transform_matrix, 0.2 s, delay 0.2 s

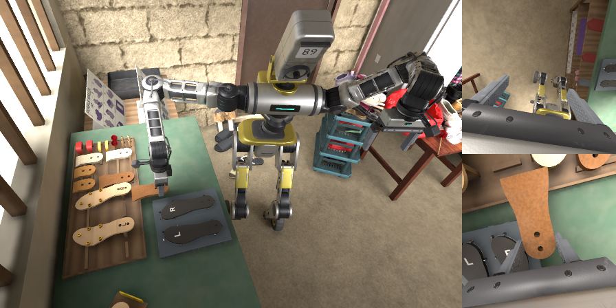R 290 -489 855, 2 -9 -100, -97 -25 0, 57. L 412 231 1230, 0 0 -100, 0 -100 0, 110. Base. Camera 983 -289 1787, -69 7 -72, 4 100 6
right matrix: 0.254 -0.967 0.020 0.290 -0.963 -0.255 -0.088 -0.489 0.090 0.003 -0.996 0.855; gripper: 0.057
left matrix: 1.000 0.000 0.000 0.412 0.000 -1.000 -0.001 0.231 0.000 0.001 -1.000 1.230; gripper: 0.110
base: 0.000 0.000 0.000

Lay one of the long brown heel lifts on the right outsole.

right matrix: 0.254 -0.967 0.021 0.317 -0.963 -0.255 -0.085 -0.396 0.087 0.002 -0.996 0.854; gripper: 0.051
left matrix: 1.000 -0.001 0.000 0.412 -0.001 -1.000 -0.001 0.231 0.000 0.001 -1.000 1.230
